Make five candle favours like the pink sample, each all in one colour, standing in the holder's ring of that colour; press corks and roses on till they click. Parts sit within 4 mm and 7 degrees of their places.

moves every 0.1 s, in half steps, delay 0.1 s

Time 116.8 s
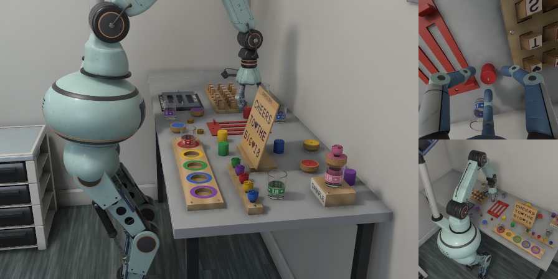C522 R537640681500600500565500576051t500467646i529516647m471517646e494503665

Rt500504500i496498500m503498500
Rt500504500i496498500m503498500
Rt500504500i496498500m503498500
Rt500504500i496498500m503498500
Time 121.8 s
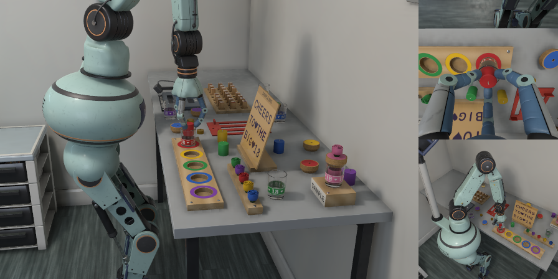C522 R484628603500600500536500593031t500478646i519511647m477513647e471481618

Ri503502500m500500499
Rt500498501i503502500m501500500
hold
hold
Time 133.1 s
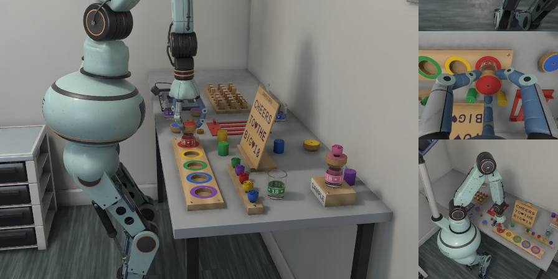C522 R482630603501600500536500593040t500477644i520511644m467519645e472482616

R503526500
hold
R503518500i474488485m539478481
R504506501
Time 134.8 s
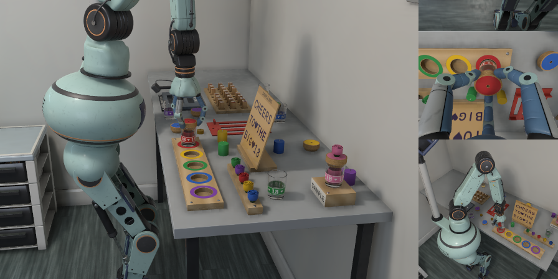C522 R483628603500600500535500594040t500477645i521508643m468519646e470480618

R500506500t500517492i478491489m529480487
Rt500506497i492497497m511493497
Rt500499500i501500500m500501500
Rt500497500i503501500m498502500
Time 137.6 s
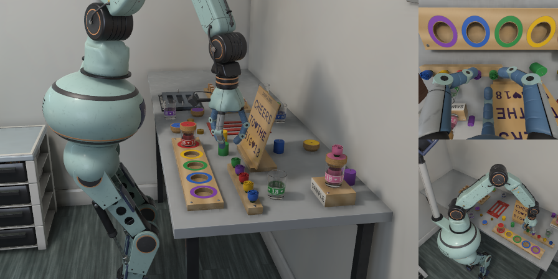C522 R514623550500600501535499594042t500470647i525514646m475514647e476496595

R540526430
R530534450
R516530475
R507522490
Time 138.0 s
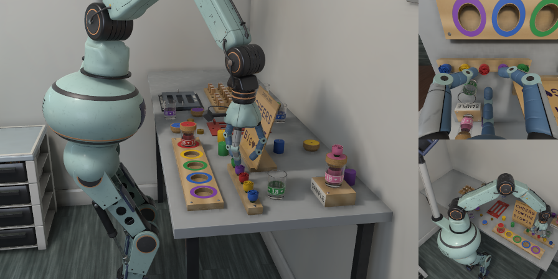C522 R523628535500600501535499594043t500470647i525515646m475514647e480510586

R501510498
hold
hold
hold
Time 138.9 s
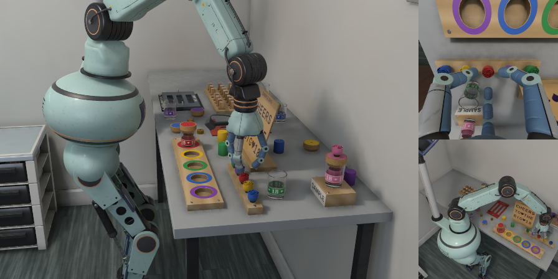C522 R524633534500600500535500594043t500470647i525515646m475514647e482514584

R500534500
R500526500t500505500i496498500m504498500
R500518500
R501510498t500505500m504497500
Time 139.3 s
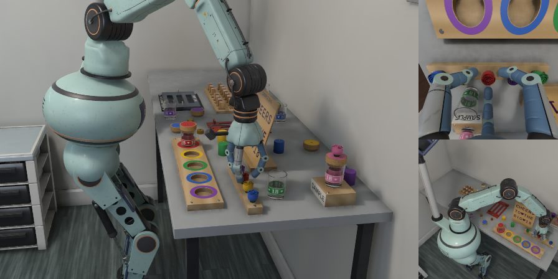C522 R524639534500600501535499594042t500471647i525514646m475514647e483518583

Rt500505500i496498500m504497500
Rt500505500i496498500m504497500
Rt500505500i496498500m505498500
Rt500505500i496498500m505498500
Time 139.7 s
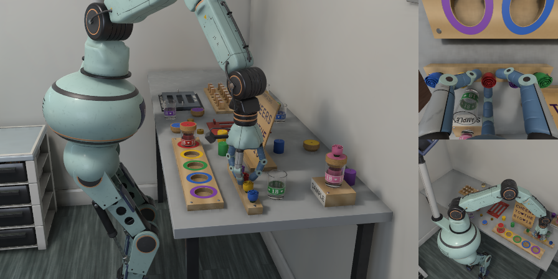C522 R524641534500600500535500594028t500479647i520511646m481511647e483519583

Rt500505500i496498500m505498500
Rt500505498i494496498m507496497
Rt500514493i482489490m519489489
Rt500523486i471483479m529483478
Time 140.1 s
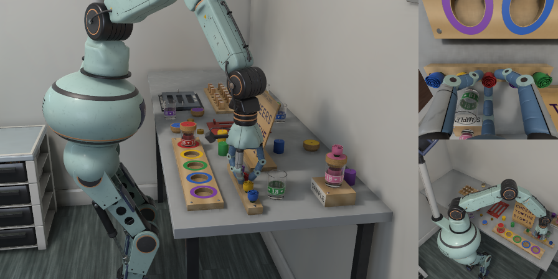C522 R524640534500600500535500594024t500481647i518511647m483510648e483519583

R502498501t500525485i469482477m531481476
R500486500i470483478
R498472503t500523486
R491450516i470484478
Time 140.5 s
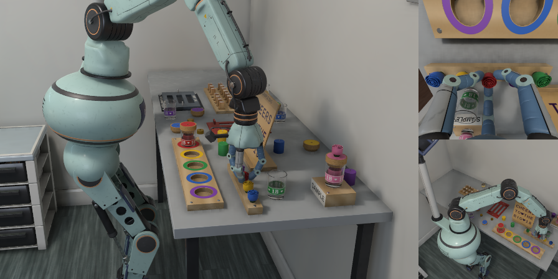C522 R524639534500600500535500593021t500483646i517509646m484510646e483516584

R483438532
R469444557
R455458579
R448470589
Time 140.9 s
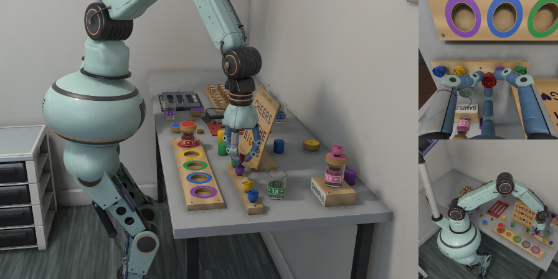C522 R520628541501600500535500593021t500483646i517510646m484510646e479505589

R447474593
R446476595
R446476595
R449476591
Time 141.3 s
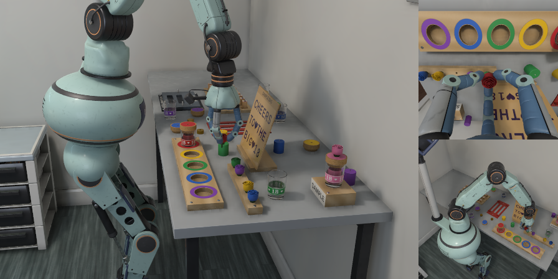C522 R508622560501600500535500593020t500483646i517510646m484510646e473490601

R447476593
R449478591
R449478591
R449478591
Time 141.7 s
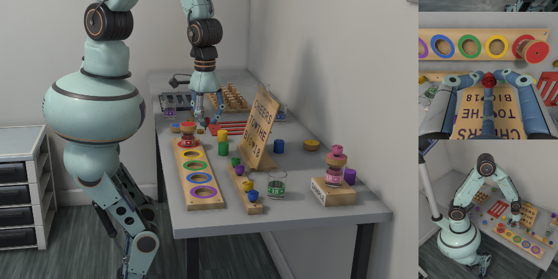C522 R497617581501600500535500593020t500483646i517510646m484510646e466479614

R451482588
R460500573500500500500
R470518553
R483524530
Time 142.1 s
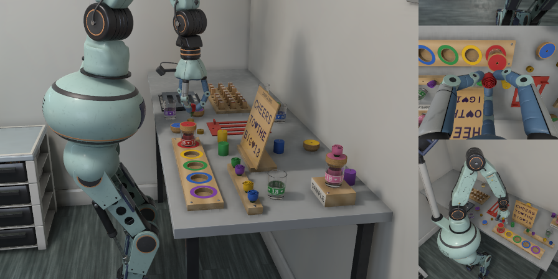C522 R486614599501600499535500594020t500483646i517510646m484510646e459472625

R494518511
R499510502502500501500
hold
Ri470485479
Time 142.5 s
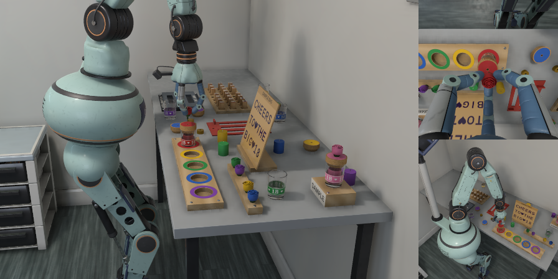C522 R484617603500600500536500593020t500483646i517510646m484510646e461473624

hold
hold
R502508497
R504516495
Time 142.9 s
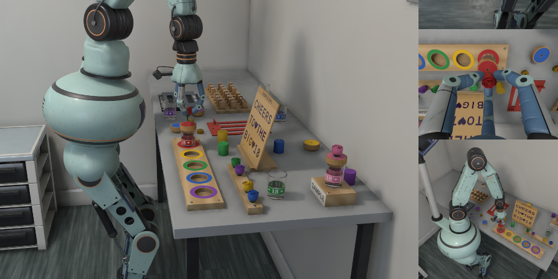C522 R484617603500600500536500593020t500483645i516510646m484510646e461473624

R502520497
R501520498
R500516500
R500510500
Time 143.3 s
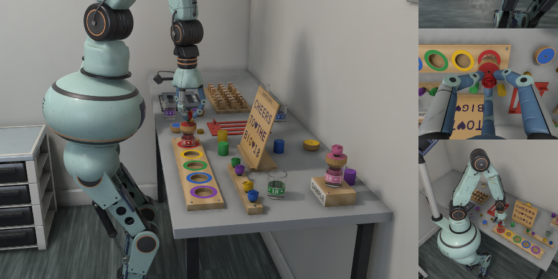C522 R485621602500600500536500593020t500483645i516510646m484510646e465476622

hold
hold
R500500500
hold
R500502500
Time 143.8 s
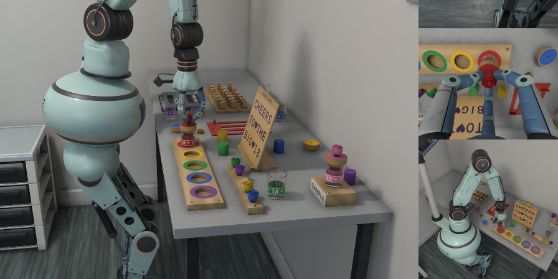C522 R485623602500600500536500593020t500483645i516510646m484510646e466477621

R500508500
R500514500
R500514500
R500516500
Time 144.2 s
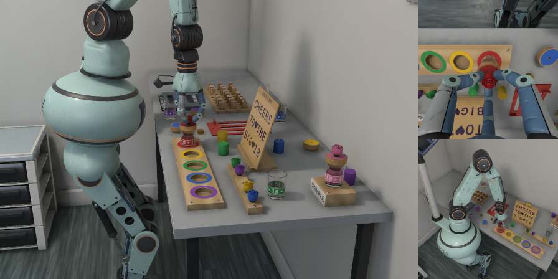C522 R484624602500600500536500593020t500483645i516510645m484510646e467478620

R500518500
R502520501i471483480m530482478
hold
R502516501
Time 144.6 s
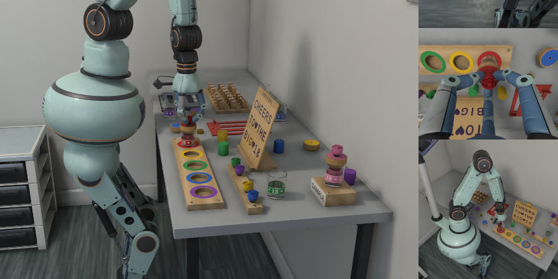C522 R484625602501600500535500593020t500483645i516510644m484509645e468478620

R502508501
R502500501
R500492500
R500486500
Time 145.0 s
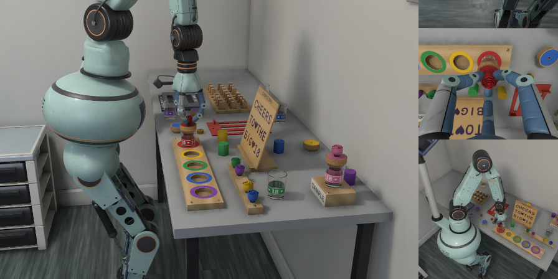C522 R484624602500600500536500593020t500483645i516509645m484509646e467478620

R500486500
hold
hold
hold
hold
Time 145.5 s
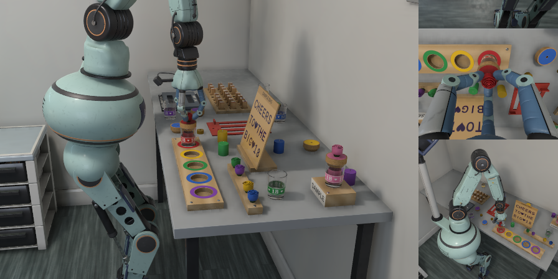C522 R484622602500600500536500593020t500483645i516509645m484509646e466476621

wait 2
R502502501
R502506504
R502508504
R500506503t500518491i477487486m524486485
R500502500t500506497i492495496m509495496
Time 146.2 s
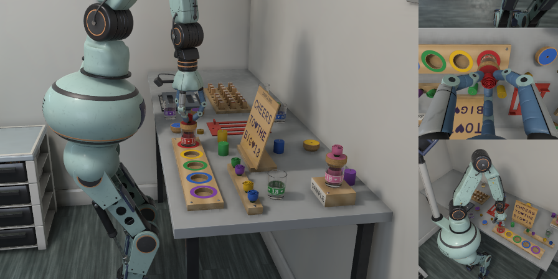C522 R485623603500600500536500593020t500483645i516509645m484509646e467477621

Rt500499500i501500500m499500500
Rt500497500i502502500m498501500
hold
hold
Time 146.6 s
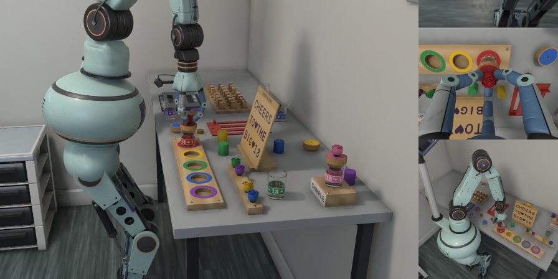C522 R485624603500600500536500593025t500480646i519510646m482510646e467477621

hold
hold
R500486500t500494500i506503500m494504500
R500470503t500493501i506503501
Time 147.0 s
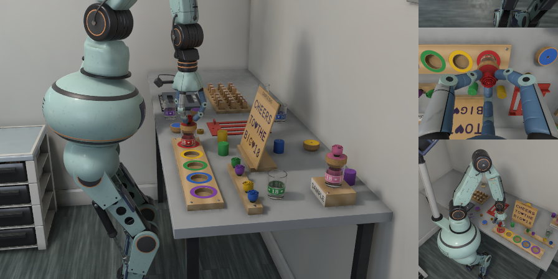C522 R485623603500600500536500593027t500479646i519511645m481511646e467477621

R508456516t500481501i516509501m484509501
R518452536500502500500t500484501m486508501
R535466564500506500500m489506500
R547488588500508500500t500495500i505503500
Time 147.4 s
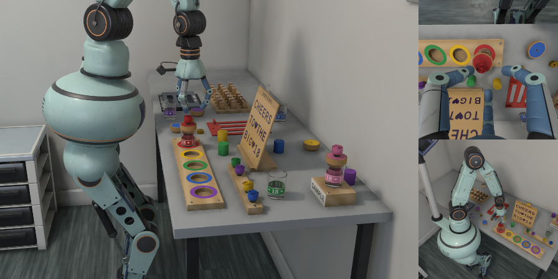C522 R487614608500600500537500593061t500461647i533519647m467519647e460472628

R554502598502510501500
R552506600502510501500
R554506601503512500500
R552506600501512498500
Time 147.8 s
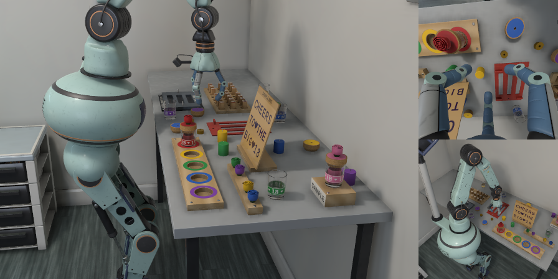C522 R499614629500600499544501590067t500458647i536521646m464521646e462472637

R552506600501514498500
R554508601503514500500
R554508601503514500500
R554508601503516500500
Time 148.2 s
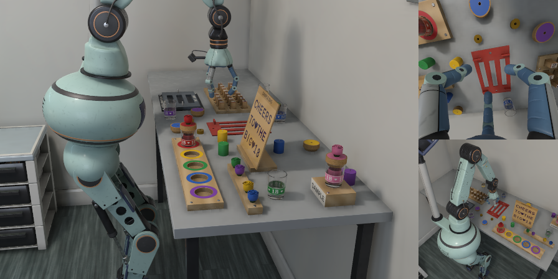C522 R510615650500600499552501585067t500458647i536521646m464521646e468475646

R554506601503516500500
R554506598503516500500
R554506601503516500500
R554506601501514498500
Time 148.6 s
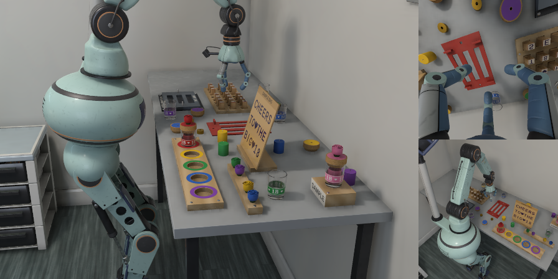C522 R522616672500600499562501578067t500458647i536521646m464521646e474481656

R552506597501514498500
R552506600503516500500
R554506598503516500500
R552506597501514498500
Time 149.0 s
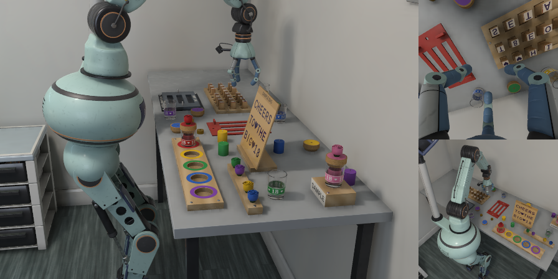C522 R533618694500600499571501571067t500458647i536521646m464521646e481489666

R552506600501512498500
R552506600501512498500
R552506597503512500500
R552506594503512500500
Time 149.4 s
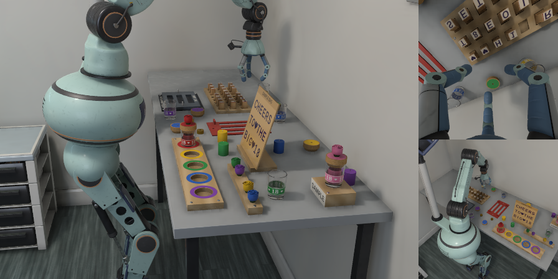C522 R544619715500600499577501563067t500458647i536521646m464521646e487500677

R552508597501510498500
R552512594501508498500
R542520577501506498500
R531528556501504498500
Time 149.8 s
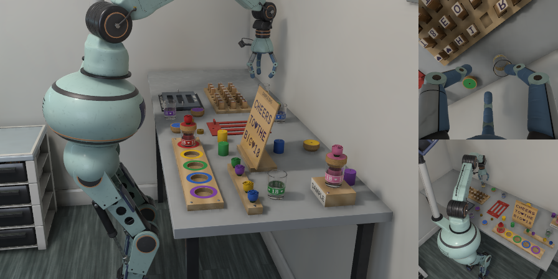C522 R555621736499600499582501557067t500458647i536521646m464521646e492518688

R517526530
R508520513
R504510505
hold
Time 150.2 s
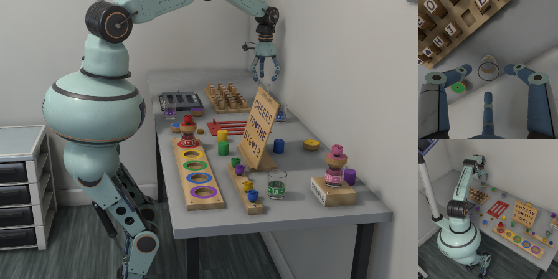C522 R558626742500600499583501556067t500458647i536521646m464521646e494530693

hold
hold
hold
R501508498
R501518498
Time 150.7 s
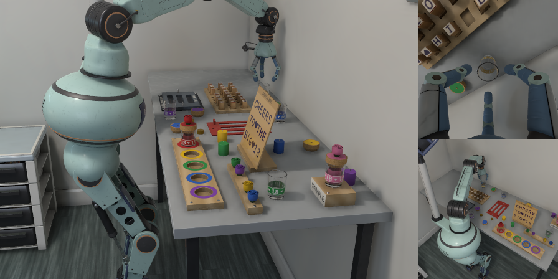C522 R559626742500600500583500556067t500458647i536521646m464521646e494531693

R500530500
R500538500
R498538499
R498530499t500505500i496497500m504498500
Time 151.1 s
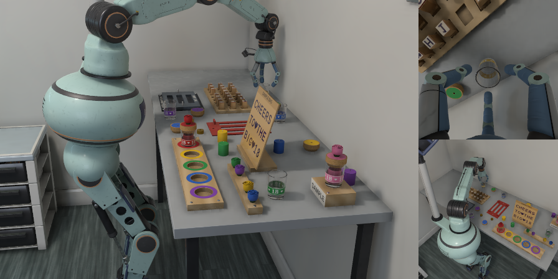C522 R559634742500600500583500557067t500458647i536521646m464521646e495535694

R500520500
R500512500t500505500m504498500
Rt500506500i496498500m504498500
Rt500506500i496498500m504498500
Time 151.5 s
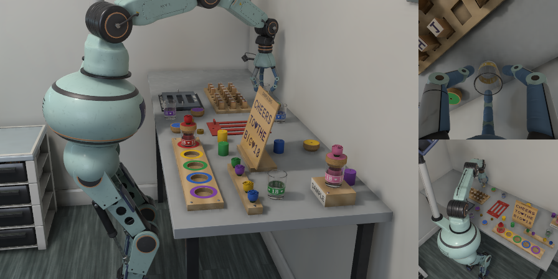C522 R558637742500600500583500556058t500463647i532518647m468519646e496537694

Rt500506500i496498500m504498500
Rt500506500i496498500m504498500
Rt500506500i496498500m504498500
Rt500506500i496498500m504498500
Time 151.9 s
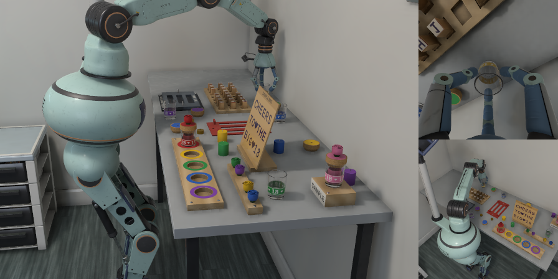C522 R558637741500600500583500556046t500471647i527516647m472517647e496537694

Rt500500499i496498500m499500500
Rt500506497i493496497m507495497
R500498500t500513495i485491494m515490494
R500486497t500518493i480488490m522487490
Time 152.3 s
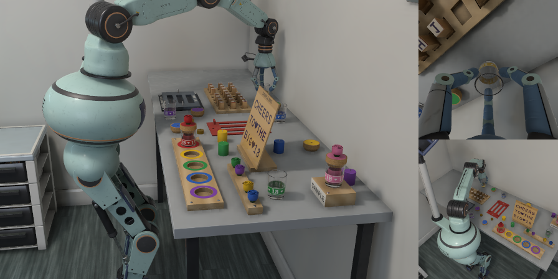C522 R558637742500600500583500556043t500472646i525515646m473516646e496537694

R499470492
R495448476
R491432456500498500500i481489492
R485434431500494500500
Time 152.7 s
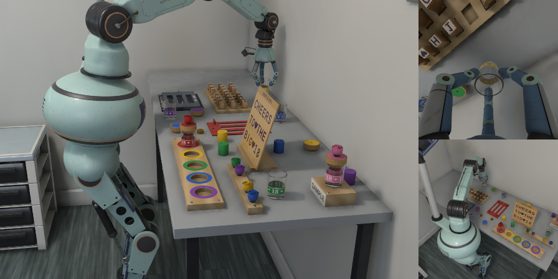C522 R558629738500600500582500557042t500473646i525515646m474516646e495530692

R479448409499492502500
R474468398499490502500
R472484394499488502500
R471492393499486502500
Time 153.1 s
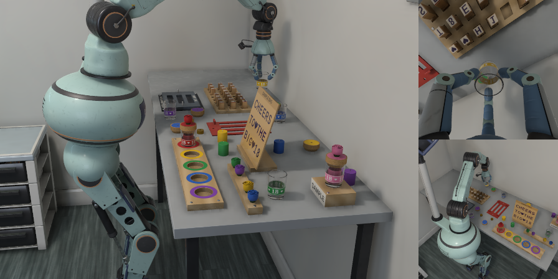C522 R553620718500600500578500562042t500473646i525515646m474516646e492510682

R468492393500486500500
R465492393500486500500
R465492393499486502500
R464492395499484502500
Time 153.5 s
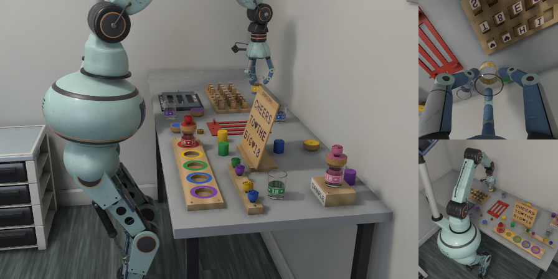C522 R546618694501600501571499570042t500473646i525515646m474516646e488497669

R464492395497484500500
R461494395497482500500
R458494396499482502500
R457492397499482502500
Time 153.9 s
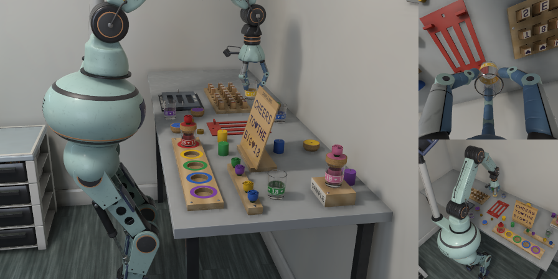C522 R536616669500600501560499580042t500473646i525515646m474516646e482487655

R454492398499482502500
R452492398499482502500
R453492399498482499500
R450492400498482499500
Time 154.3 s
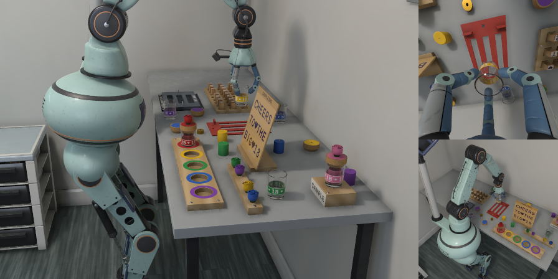C522 R528615649500600501550499586042t500473646i525515646m474516646e478482647

R448492400499482502500
R446492402499484502500
R446494402497484500500m520486491
R442494401497484500500
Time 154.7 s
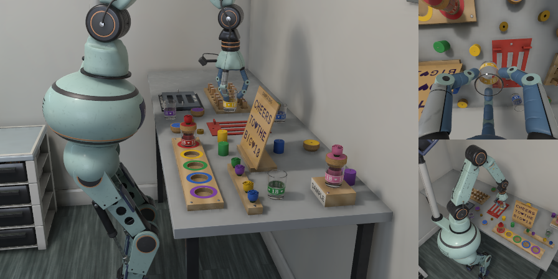C522 R516613628500600501539499592042t500473646i525515646m474516646e471477638

R442492404499484502500
R441492405499486502500
R440494404497486500500
R438498406497488500500
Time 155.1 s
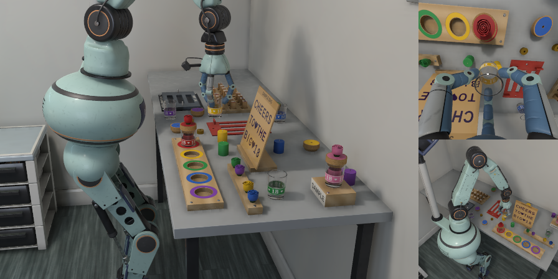C522 R502611604501600501527499596042t500473646i525515646m473516646e463474627

R437508407499490502500
R443532417499490502500
R449554429499492502500
R466566452
